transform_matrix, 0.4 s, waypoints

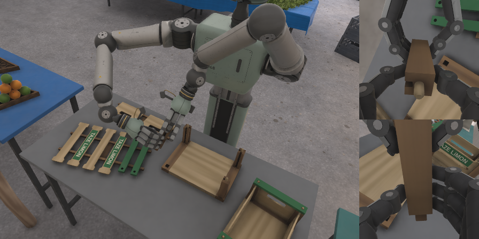R 455 -118 1022, -24 90 -36, 82 39 43, 24, tips 0 -21 144, 23 20 146, 0 20 146, -23 20 146. L 421 -98 1071, 52 -19 -83, -82 -40 -42, 22, tips 0 21 144, 23 -81 144, 0 -18 145, -23 -85 142. Base. Camera 1062 263 1827, -65 -32 -69, -49 87 6
right matrix: -0.527 0.816 -0.237 0.455 0.190 0.385 0.903 -0.118 0.828 0.431 -0.358 1.022; gripper: 0.024; thumb: 0.000 -0.021 0.144; index: 0.023 0.020 0.146; middle: 0.000 0.020 0.146; ring: -0.023 0.020 0.146
left matrix: 0.250 -0.816 0.521 0.421 -0.897 -0.399 -0.193 -0.098 0.365 -0.419 -0.831 1.071; gripper: 0.022; thumb: 0.000 0.021 0.144; index: 0.023 -0.081 0.144; middle: 0.000 -0.018 0.145; ring: -0.023 -0.085 0.142
base: 0.000 0.000 0.000

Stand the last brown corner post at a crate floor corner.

right matrix: -0.529 0.815 -0.238 0.455 0.188 0.386 0.903 -0.117 0.827 0.433 -0.357 1.026; gripper: 0.027; thumb: 0.000 -0.023 0.144; index: 0.023 0.022 0.146; middle: 0.000 0.022 0.147; ring: -0.023 0.022 0.146
left matrix: 0.251 -0.815 0.522 0.420 -0.896 -0.399 -0.193 -0.098 0.366 -0.419 -0.831 1.075; gripper: 0.007; thumb: 0.000 -0.005 0.131; index: 0.023 -0.078 0.145; middle: 0.000 0.018 0.125; ring: -0.023 -0.084 0.142
